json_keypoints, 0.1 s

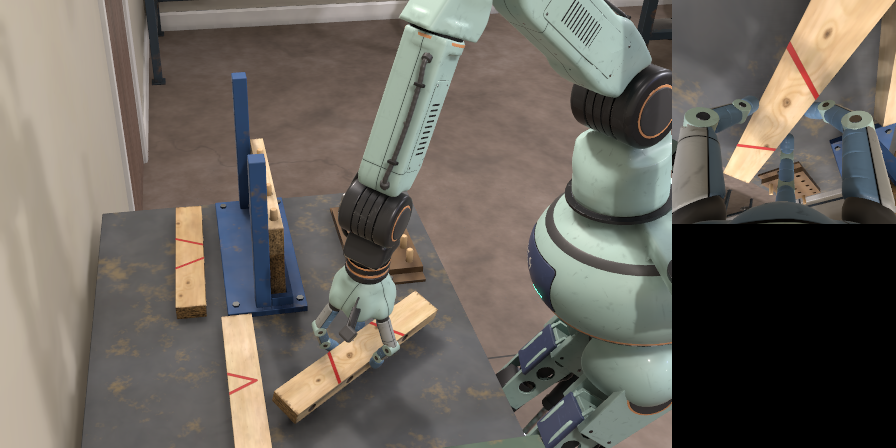R 370 195 53, 7 -12 -99, 70 -71 14, 53, tips 0 -40 147, 25 19 145, -25 20 145. Base. Camera 422 1109 876, -2 -83 -56, -100 2 1
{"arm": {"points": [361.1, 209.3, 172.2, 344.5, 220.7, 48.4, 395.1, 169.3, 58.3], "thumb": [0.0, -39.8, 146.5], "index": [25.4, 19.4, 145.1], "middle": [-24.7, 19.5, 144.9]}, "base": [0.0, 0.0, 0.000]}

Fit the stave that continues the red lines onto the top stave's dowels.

{"arm": {"points": [345.2, 236.3, 170.8, 351.9, 223.7, 48.2, 391.8, 186.8, 67.8], "thumb": [0.0, -26.5, 143.4], "index": [20.0, 11.2, 142.7], "middle": [-20.2, 12.1, 142.8]}, "base": [-0.1, 0.0, 0.000]}
